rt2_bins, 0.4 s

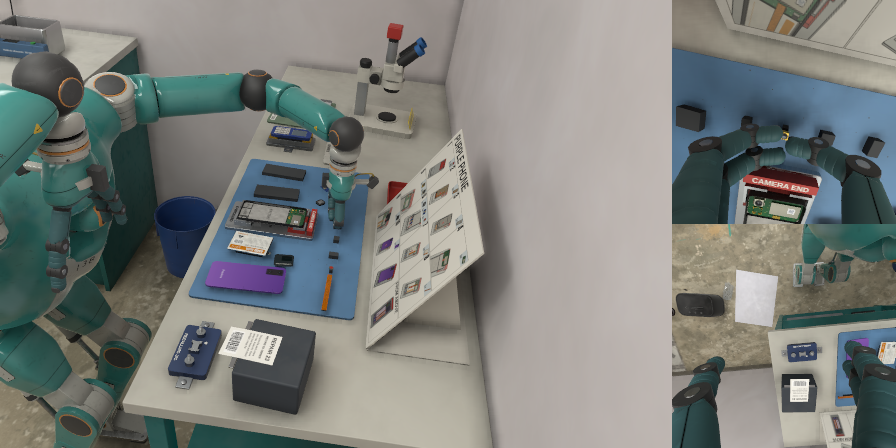R 308 -251 275, 0 0 -100, 0 100 0, 126, tips 0 -75 146, 12 74 147, -12 74 147. L 607 225 25, -1 3 -100, 20 -98 -3, 0, tips 0 10 130, 12 -9 131, -12 -6 129. Base. Camera 694 -777 782, -7 79 -60, 98 15 9

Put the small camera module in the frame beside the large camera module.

0 128 128 128 128 128 128 0 128 128 128 128 128 128 128 128 128 90 131 151 126 127 131 254 128 128 128 128 128 128 128 128 128 128 128 128
